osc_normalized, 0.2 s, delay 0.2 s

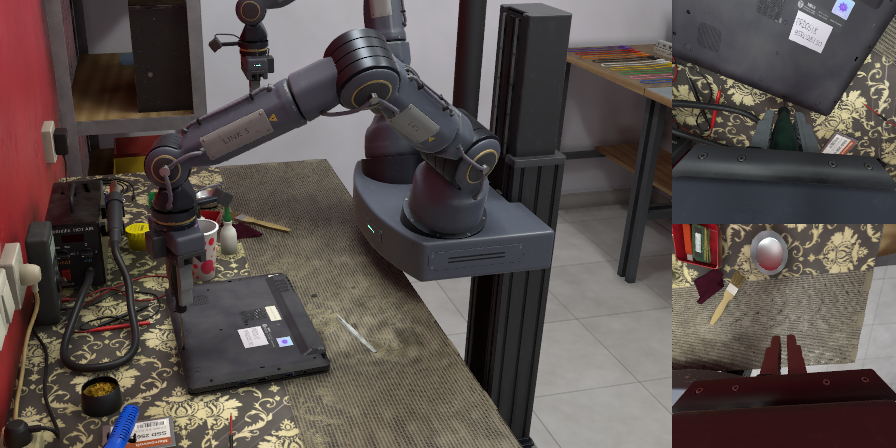R 341 -378 233, 0 0 -100, 0 -100 0, 8. L 563 305 124, 0 0 -100, -36 93 0, 26. Base. Camera 588 1452 747, -22 -89 -41, -97 23 1

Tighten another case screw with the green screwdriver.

[-0.003, 0.000, 0.001, 0.000, 0.000, 0.000, 0.84, 0.004, 0.000, 0.077, -0.002, -0.001, 0.439, 1.00, 0.000, 0.000, 0.000]
